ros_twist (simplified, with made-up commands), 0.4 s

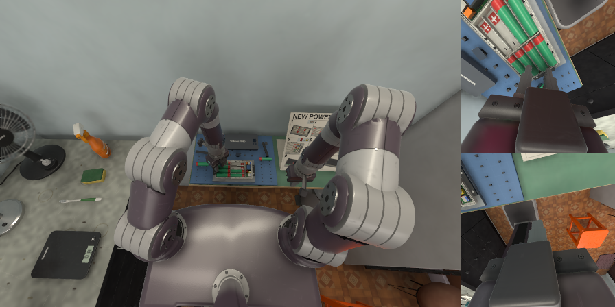R 294 -254 1001, 0 0 -100, 1 -100 0, 0. L 391 70 943, 0 -1 -100, -71 70 0, 27. Base. Camera 10 1 1727, 50 2 -86, 3 -100 0

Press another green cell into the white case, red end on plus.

right_twist: {linear: {x: 0.000, y: 0.001, z: 0.000}, angular: {x: 0.00, y: 0.00, z: 0.00}}
right_gripper: {position: 0.000}
left_twist: {linear: {x: 0.063, y: 0.177, z: -0.013}, angular: {x: 0.00, y: -0.01, z: 1.54}}
left_gripper: {position: 0.027}
cmd_vel: {linear: {x: 0.000, y: 0.000}, angular: {z: 0.000}}
